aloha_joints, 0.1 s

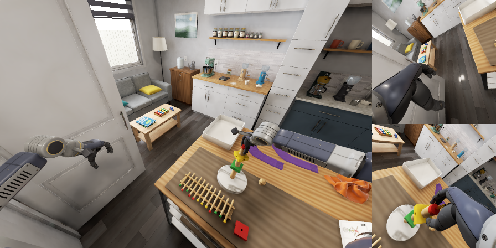R joints 58 93 -102 94 57 -59 67, 567 -312 1201, 1 -1 -100, 95 -32 1, 38, tips 14 20 125, 24 73 126, 6 72 125, -10 41 60, -21 40 54. L joints 84 75 -82 95 75 -61 -3, 495 400 1212, 2 3 -100, -98 20 -1, 74, tips 15 -2 124, 24 -91 125, 7 -91 126, -10 -40 66, -21 -39 60. Torso joints 830. Base. Head 0 37. Camera 120 0 1705, 79 0 -61, 0 -100 0
[1.462, 1.303, -1.439, 1.663, 1.313, -1.060, -0.050, 0.77, 0.015, -0.002, 0.124, 0.024, -0.091, 0.125, 0.007, -0.091, 0.126, -0.010, -0.040, 0.066, -0.021, -0.039, 0.060, 1.011, 1.629, -1.780, 1.636, 0.999, -1.029, 1.178, 0.39, 0.014, 0.020, 0.125, 0.024, 0.073, 0.126, 0.006, 0.072, 0.125, -0.010, 0.041, 0.060, -0.021, 0.040, 0.054, 0.830, 0.000, 0.000, 0.000, 0.001, 0.650]

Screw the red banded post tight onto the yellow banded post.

[1.458, 1.304, -1.438, 1.659, 1.313, -1.060, -0.050, 0.77, 0.015, -0.002, 0.124, 0.024, -0.092, 0.125, 0.007, -0.091, 0.126, -0.010, -0.040, 0.066, -0.022, -0.039, 0.059, 1.087, 1.646, -1.797, 1.595, 1.234, -0.789, 0.695, 0.40, 0.015, 0.019, 0.125, 0.024, 0.073, 0.126, 0.006, 0.073, 0.125, -0.010, 0.041, 0.062, -0.021, 0.040, 0.057, 0.830, 0.000, 0.000, 0.000, 0.002, 0.650]
